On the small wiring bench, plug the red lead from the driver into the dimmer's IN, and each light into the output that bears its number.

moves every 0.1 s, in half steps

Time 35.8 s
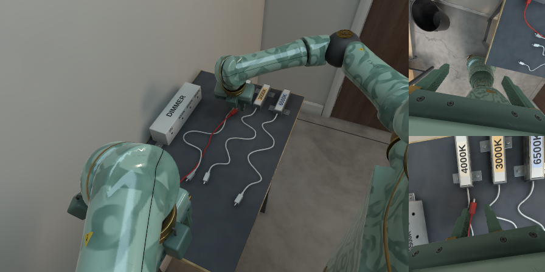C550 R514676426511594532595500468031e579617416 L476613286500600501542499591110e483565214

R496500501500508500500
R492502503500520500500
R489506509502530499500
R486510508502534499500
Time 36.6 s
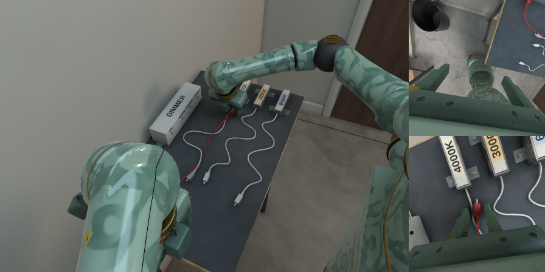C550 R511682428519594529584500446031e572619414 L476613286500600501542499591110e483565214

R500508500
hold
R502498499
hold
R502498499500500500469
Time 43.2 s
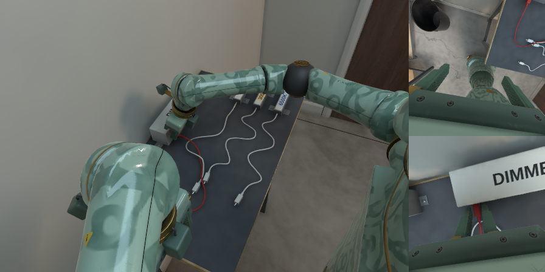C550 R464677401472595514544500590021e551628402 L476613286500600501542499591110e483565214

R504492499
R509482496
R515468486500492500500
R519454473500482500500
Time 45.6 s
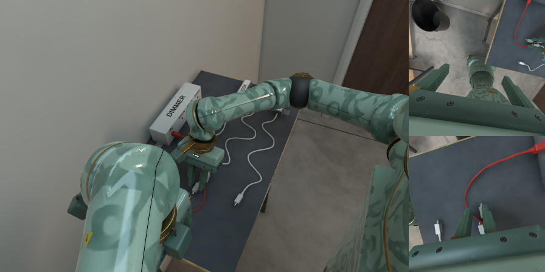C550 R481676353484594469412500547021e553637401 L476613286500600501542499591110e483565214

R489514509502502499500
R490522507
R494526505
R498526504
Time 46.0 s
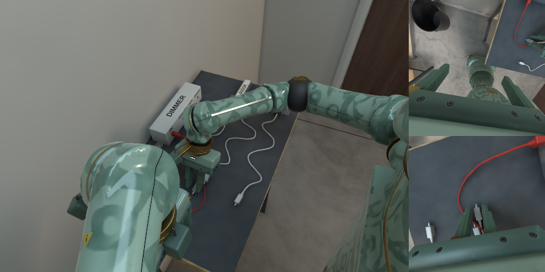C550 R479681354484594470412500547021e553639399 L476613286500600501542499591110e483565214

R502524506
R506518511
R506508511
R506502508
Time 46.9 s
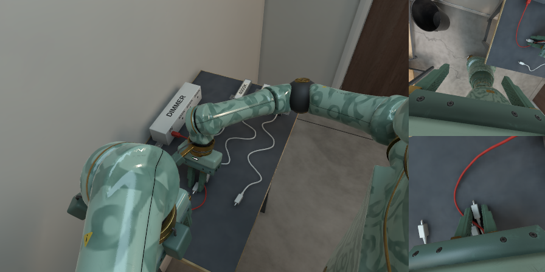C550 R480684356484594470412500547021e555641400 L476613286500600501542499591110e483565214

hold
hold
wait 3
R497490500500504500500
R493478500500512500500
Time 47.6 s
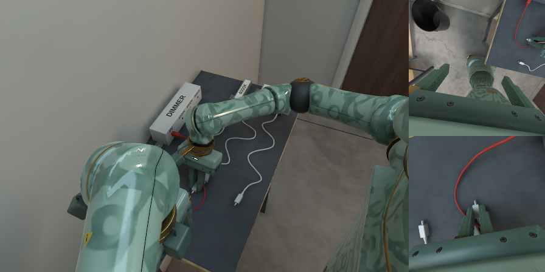C550 R480684356484594470412500548012e555640400 L476613286500600501542499591110e483565214

R484460505498524501500
R476446511498538501500
R469440522500552500500
R464444532500562500500
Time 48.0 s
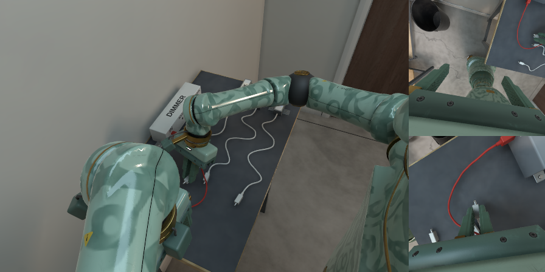C550 R475674359476594476428500570012e553634401 L476613286500600501542499591110e483565214

R464454542498568501500
R472466552498570501500
R485476562500570500500e507482510
R499482571500570500500
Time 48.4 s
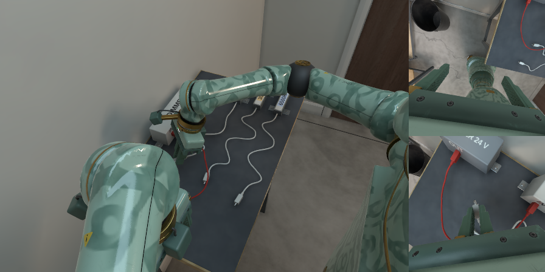C550 R469666370467594490471500596012e552628403 L476613286500600501542499591110e483565214

R518490579500566500500
R534498587500562500500
R543508593500556500500
R543518593500550500500
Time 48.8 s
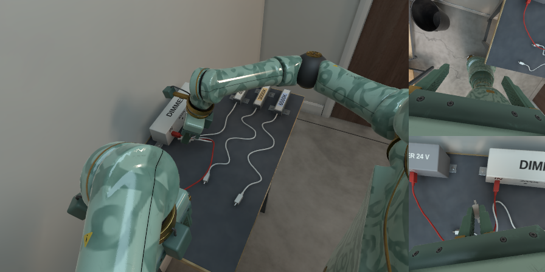C550 R474666388466594506517500599012e561625409 L476613286500600501542499591110e483565214

R531530592499540498500
R514538587500532500500
R500540573500522500500
R491536554500514500500
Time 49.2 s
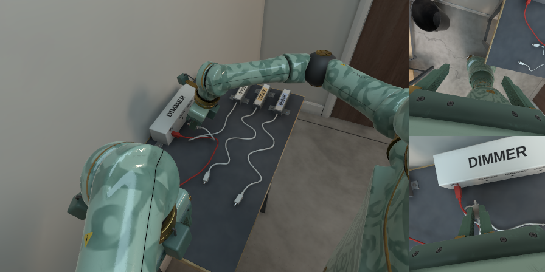C550 R478673406469594514541500591012e567628411 L476613286500600501542499591110e483565214

R491526534500508500500
R493516520
hold
R500500503501500502500
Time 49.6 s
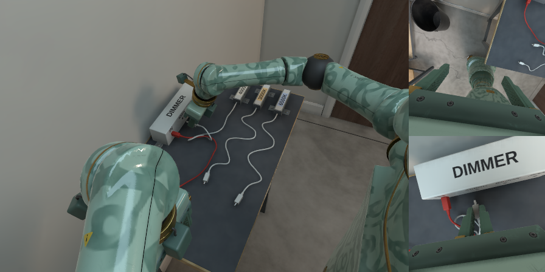C550 R477677412469594515544500590012e566629410 L476613286500600501542499591110e483565214

hold
R502500499
hold
hold
R499500506
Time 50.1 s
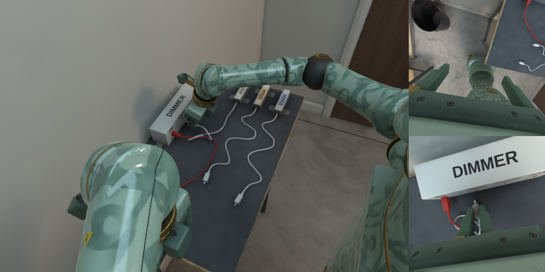C550 R477678412469594515544500590012e566629410 L476613286500600501542499591110e483565214

R497502512
R491502517
R483502518
R478500517
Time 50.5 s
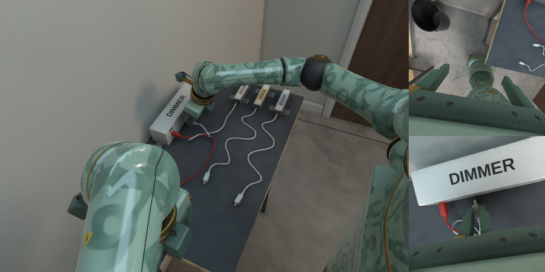C550 R475678415469594515544500590012e564630409 L476613286500600501542499591110e483565214

R475498514
R476496511500500500500
R477500510
R477500510
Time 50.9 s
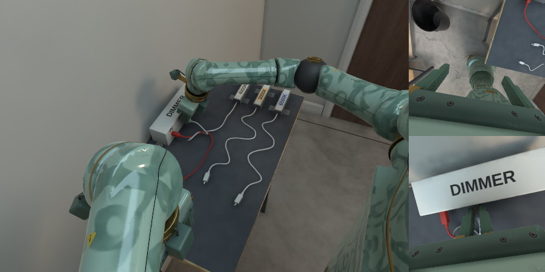C550 R472678417471595514544500590012e559629407 L477613285499600501542499591110e483565214

R482500509
hold
R482500509
hold
hold
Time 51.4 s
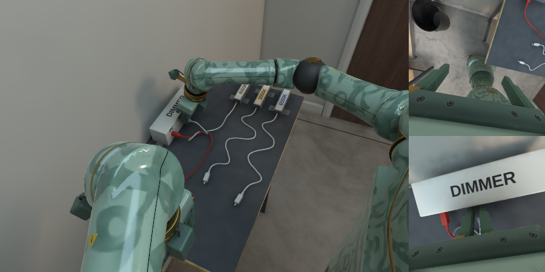C550 R472678417471595514544500590012e559629406 L477613285499600501542499591110e483565214

R492500503
R503500498
R505500496
hold
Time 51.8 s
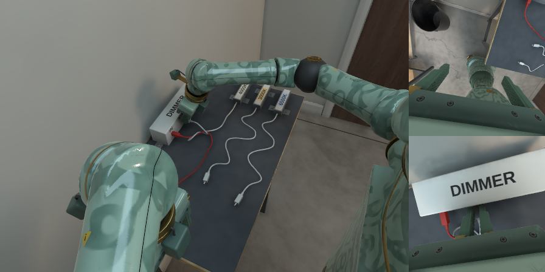C550 R472678417469594515544500590012e561630408 L476613286500600501542499591110e483565214

hold
hold
R502498499500500500500 B500500500
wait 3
R502498499500500500519
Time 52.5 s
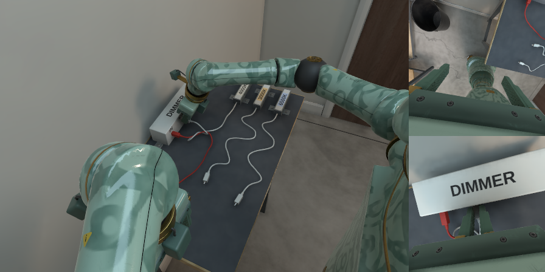C550 R472678417469594515544500590012e561630408 L476613286500600501542499591110e483565214

hold
hold
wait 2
R503492498
R510480493500498500500
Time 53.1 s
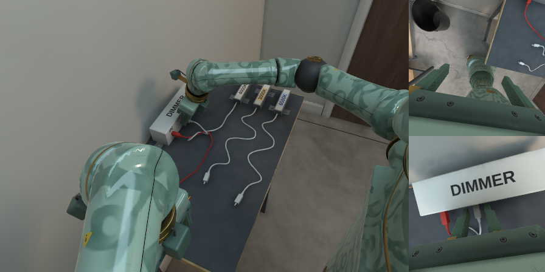C550 R472678417469594515544500590031e561629408 L476613286500600501542499591110e483565214

R517462479500488500500
R522448466500474500500
R524450446502456499500
R525460428502440499500
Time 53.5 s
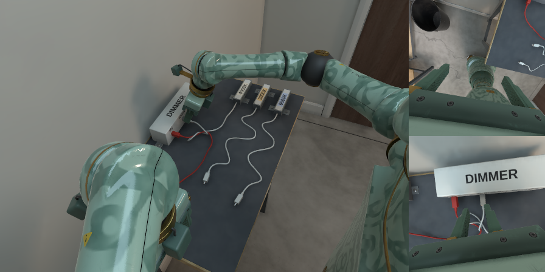C550 R476668410467594510527500596031e565626411 L476613286500600501542499591110e483565214

R525476418499430498500
R524488419499428498500
R521498419500426500500
R521504419500426500500
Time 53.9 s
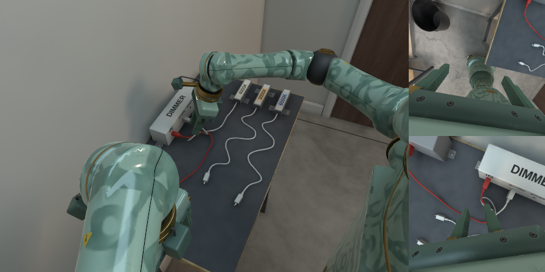C550 R480665393467594492476500597031e568627412 L476613286500600501542499591110e483565214

R521508419500426500500
R520510421500426500500
R520516424502428499500
R521520426500428500500
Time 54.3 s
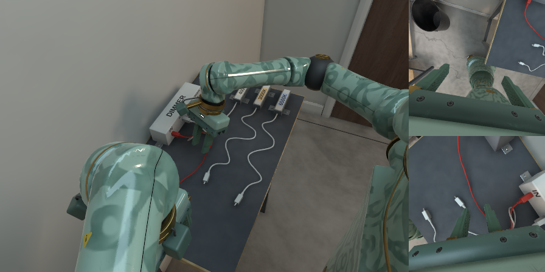C550 R484668376476594476429500571031e565630410 L476613286500600501542499591110e483565214

R520526434500434500500
R517532447500442500500
R512532466500460500500
R507528482500476500500
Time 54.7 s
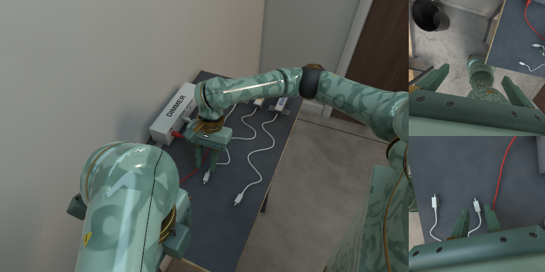C550 R488674365488594468407500536031e561635406 L476613286500600501542499591110e483565214

R502516493
R500506497
R502500499500500500500
hold
R501500502
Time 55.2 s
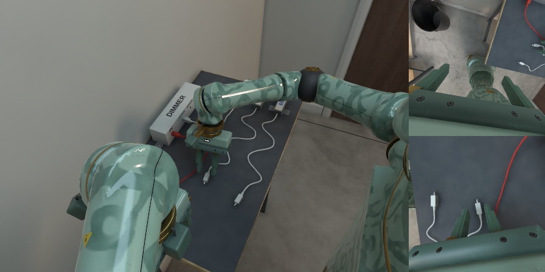C550 R488676364489594468405500531031e561636406 L476613286500600501542499591110e483565214

R498508501
R498518501
R500528500500502500500
R501532502
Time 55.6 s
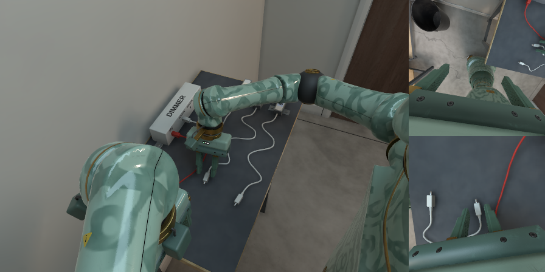C550 R488680364489594468405500532031e561638405 L476613286500600501542499591110e483565214

R501528502
R500518500
R500508500
hold
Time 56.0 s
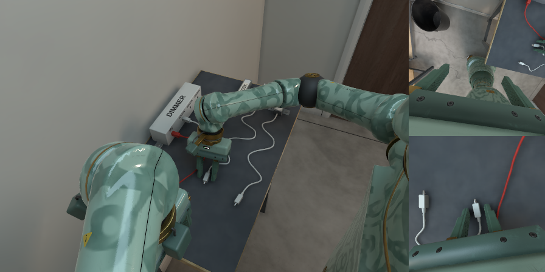C550 R488684364489594468405500532031e562641405 L476613286500600501542499591110e483565214

hold
R502498499500500500469
hold
hold
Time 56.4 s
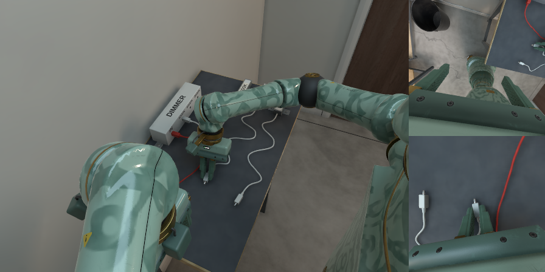C550 R488684364489594468405500532012e562641405 L476613286500600501542499591110e483565214

hold
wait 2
R500486503500506500500
R500472507500512500500
R504456525500526500500
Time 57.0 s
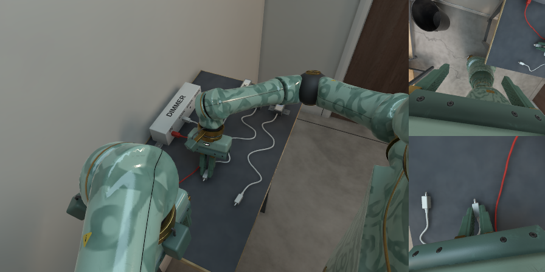C550 R488681366487594469408500538012e562639405 L476613286500600501542499591110e483565214

R507448545499542498500
R510452573499556498500
R512464591500566500500
R515476602500568500500
